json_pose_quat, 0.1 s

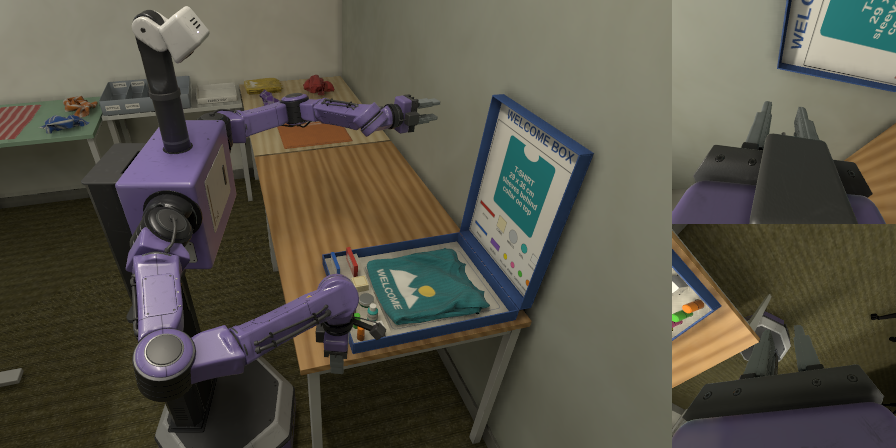R 430 -334 203, 0 0 -100, -10 -99 0, 30. L 708 280 549, 90 43 -4, -4 -1 -100, 35. Base. Camera 430 -964 1056, 0 80 -59, 100 0 0
{"right": {"position": [0.430, -0.334, 0.203], "rotation": [0.002, 0.999, -0.051, 0.002], "gripper": 0.030}, "left": {"position": [0.708, 0.280, 0.549], "rotation": [0.587, -0.609, 0.385, -0.368], "gripper": 0.035}, "base": [0.000, 0.000, 0.000]}

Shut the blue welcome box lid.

{"right": {"position": [0.430, -0.335, 0.203], "rotation": [0.002, 0.998, -0.056, 0.002]}, "left": {"position": [0.709, 0.279, 0.549]}, "base": [0.011, 0.000, -0.048]}
